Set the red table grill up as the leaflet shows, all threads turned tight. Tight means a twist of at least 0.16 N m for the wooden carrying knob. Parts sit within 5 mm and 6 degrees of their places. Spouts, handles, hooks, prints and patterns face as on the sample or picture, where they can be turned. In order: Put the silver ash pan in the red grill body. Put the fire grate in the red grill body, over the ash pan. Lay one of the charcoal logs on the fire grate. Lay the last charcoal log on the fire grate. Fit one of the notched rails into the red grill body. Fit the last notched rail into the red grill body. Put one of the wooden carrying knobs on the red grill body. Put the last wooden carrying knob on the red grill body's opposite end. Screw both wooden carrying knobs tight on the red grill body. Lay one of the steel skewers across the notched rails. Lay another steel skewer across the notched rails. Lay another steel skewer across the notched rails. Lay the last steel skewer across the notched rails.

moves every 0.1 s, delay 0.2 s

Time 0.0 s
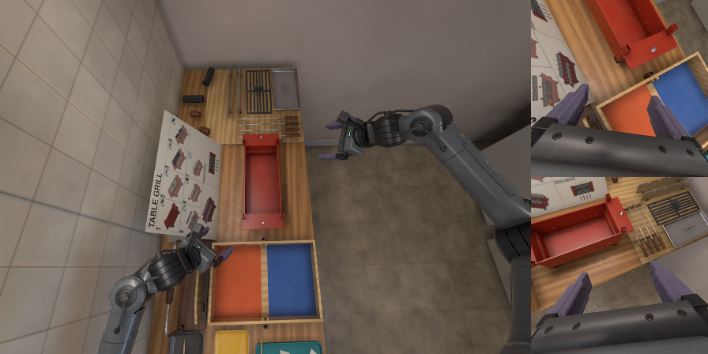C568 R548665345450580531524478595094e619604259 L463690270536584541581494441094e419639167 E498569

hold
B500499501
B499497505
B497493510
B495489514
B494486519
B493483523
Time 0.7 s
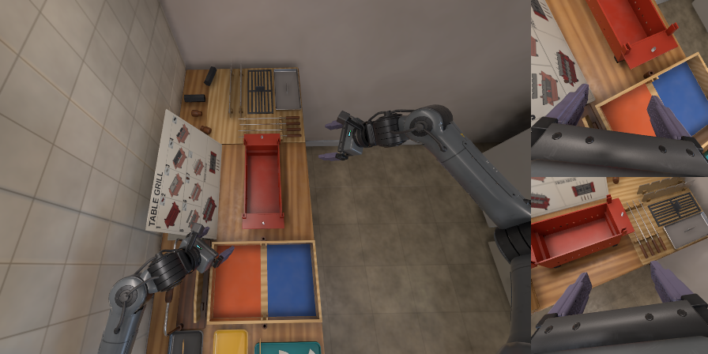C569 R548664348449580531523478595094e620603263 L463690272536584541581494442094e421639168 E498569

B492479528
B490476533
B489473537
B488469540
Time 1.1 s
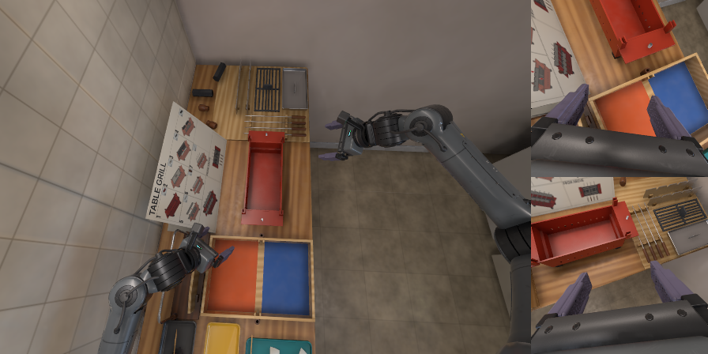C569 R548664347449580530522478595094e621603263 L464690271535584542582494443094e424639164 E498569

B488466545
B487464549
B485461553
B484458556
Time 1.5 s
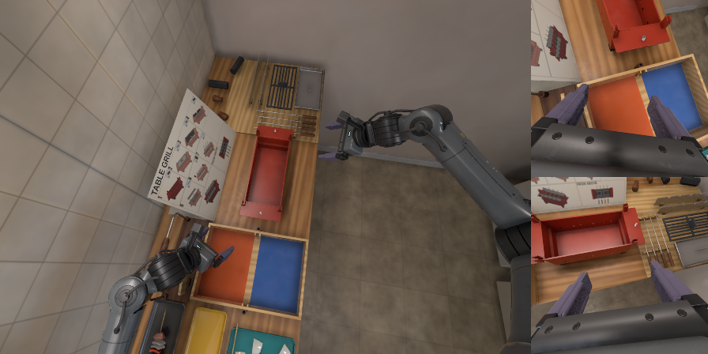C569 R545665344448581529520478595094e620604262 L463690266535584542583494444094e425639159 E498569

B484455559
B483453563
B482451566
B482448568
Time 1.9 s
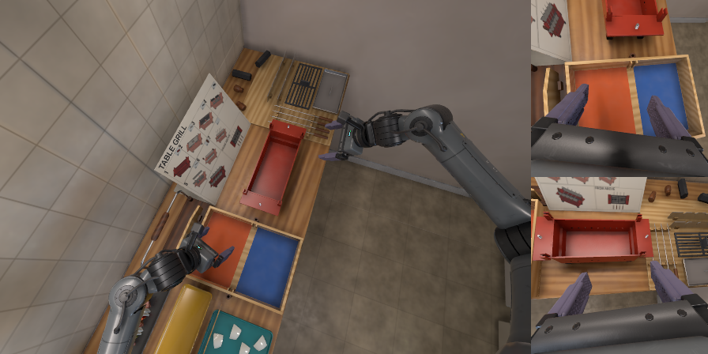C569 R547664347448580528518478596094e623603267 L466689268534584543584494446094e431639159 E498569

B481446571
B481445574
B480443576
B480441578
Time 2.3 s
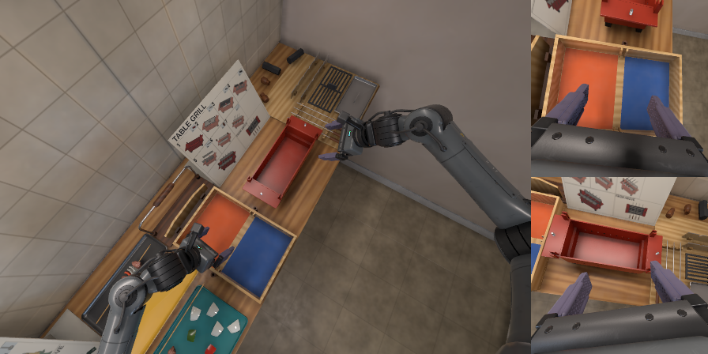C569 R546663345448581528518478596094e623602266 L466689265534584543584494446094e432638156 E498569

B480440580
B479439581
B479438582
B479437583
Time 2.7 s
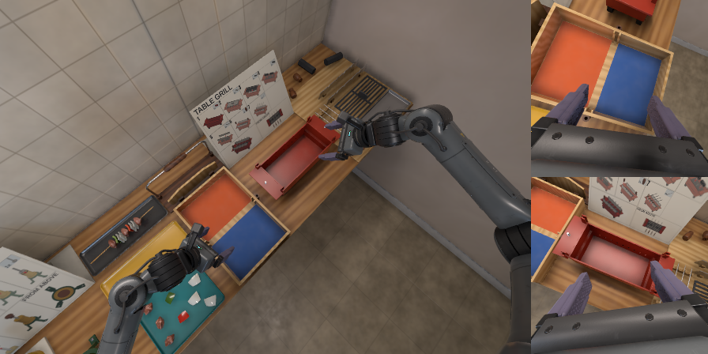C569 R548667344448580528518478596094e625606265 L467693264534584543584494446094e434642154 E498569

B479437584
B478437584
B478437584
B479436584
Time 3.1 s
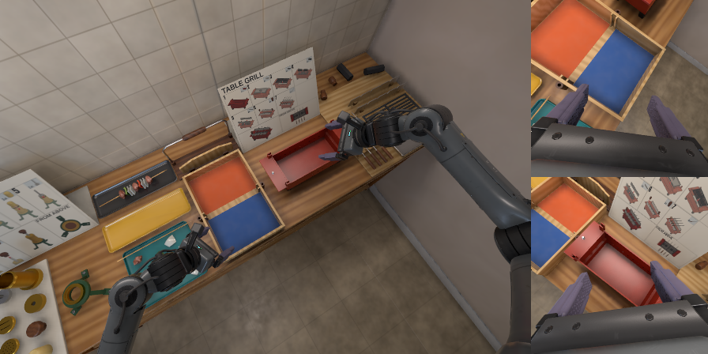C569 R542662344448580528517478596094e620601266 L462688264534584543585494447094e430637154 E498569

B479436584
B479438583
B479439582
B479439581
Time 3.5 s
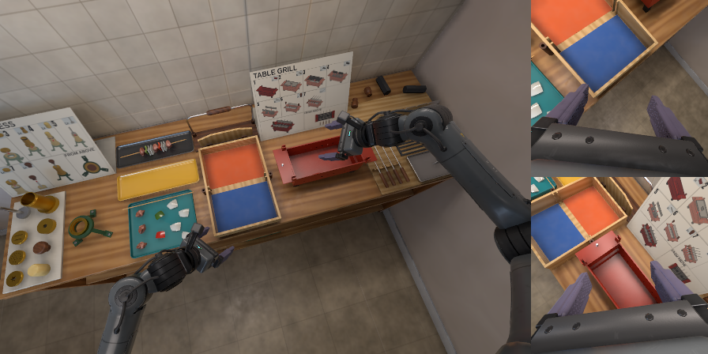C569 R546666346447581528517478596094e624605268 L467692266533584543585494447094e434641155 E498569

B479440579
B480441578
B480443576
B481445574
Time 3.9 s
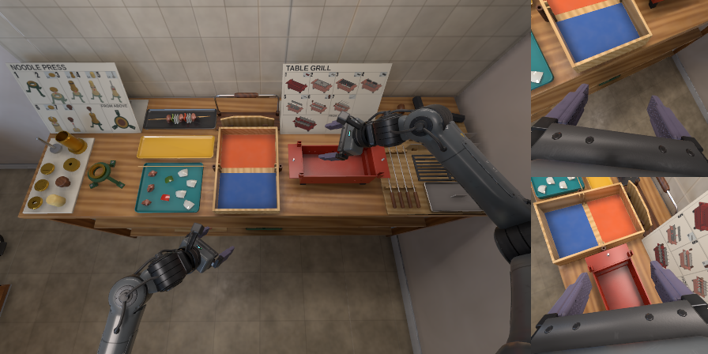C570 R543671342448581528518478596094e620609263 L462696263534584543584494446094e428645153 E498569

B481446572
B482448569
B482450566
B483453563
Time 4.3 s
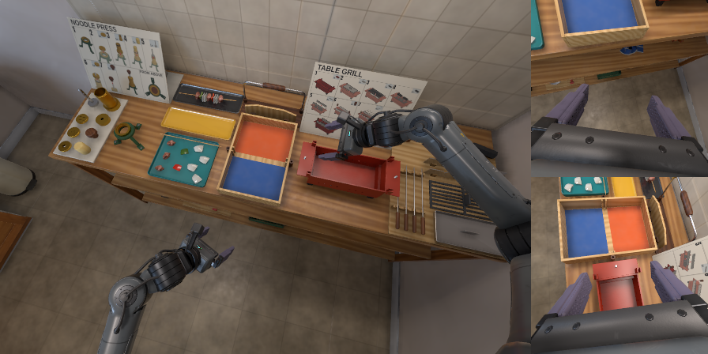C569 R546665343448580528518478596094e623604264 L465690263534584543584494447094e431639154 E498569

B484456560
B485458557
B485460553
B486463549
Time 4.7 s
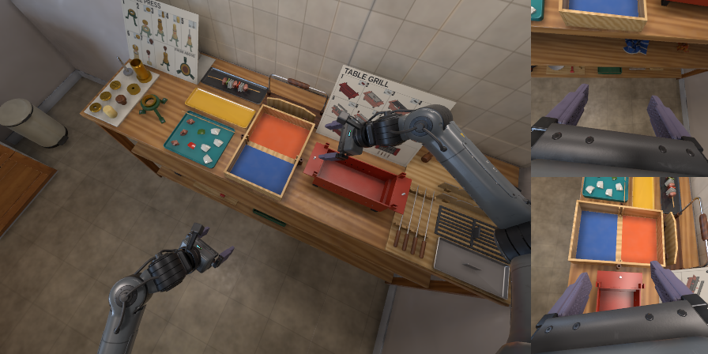C569 R545664347448580529519478596094e621602267 L463689268534584543584494446094e428638160 E498569

B487467545
B488470541
B489472537
B491475533
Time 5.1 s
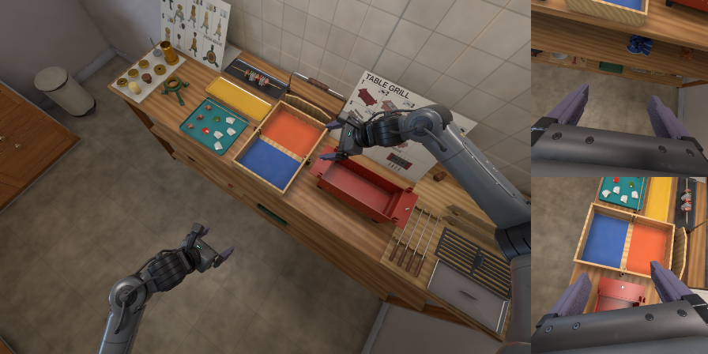C568 R546665347448580529520478596094e621604265 L464691269535584542583494445094e426640162 E498569

B492479528
B493483524
B494486519
B495489515
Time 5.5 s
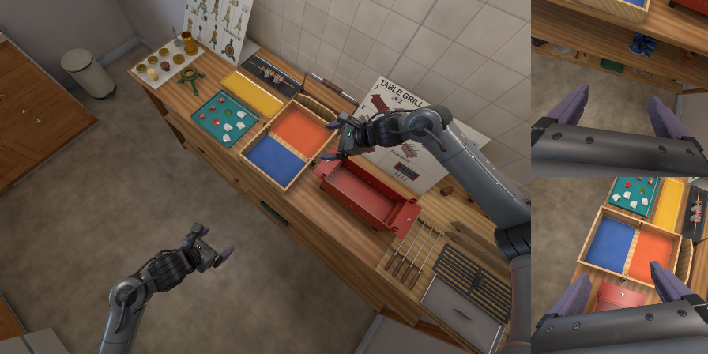C569 R551660347449580530521478595094e625599264 L468686270535584542582494444094e427635164 E498569

B497492510
B498496506
hold
hold
